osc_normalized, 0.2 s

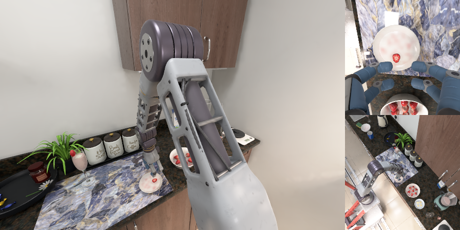R 702 -22 71, 0 -8 -100, 99 11 0, 32, tips 19 -24 131, 18 24 130, -18 24 130, -18 -24 130. Base. Camera 231 142 611, 78 -48 -40, -52 -85 0

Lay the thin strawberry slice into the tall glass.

[-0.068, 0.083, -0.067, 0.068, 0.007, 0.011, 0.49, 0.000, 0.000, 0.000, 0.000, 0.000, 0.000, 0.000, 0.000, 0.000, 0.000, 0.000, 0.000, 0.000, 0.000, 0.000]
